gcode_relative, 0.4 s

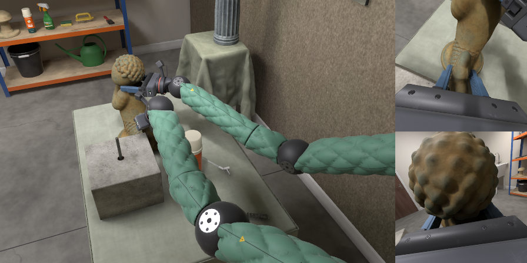R 1176 -464 250, 96 27 0, 27 -96 -2, 79. L 1046 -366 150, 57 -35 -74, -52 -85 0, 42. Camera 437 462 925, 33 -71 -63, -91 -42 -1

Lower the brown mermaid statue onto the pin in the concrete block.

T1 G91 G1 X0.3 Y0.1 Z-0.2 A0.0 B0.0 C0.0 S70.8
T2 G91 G1 X0.1 Y-0.1 Z0.1 A0.2 B0.1 C0.0 S0.0
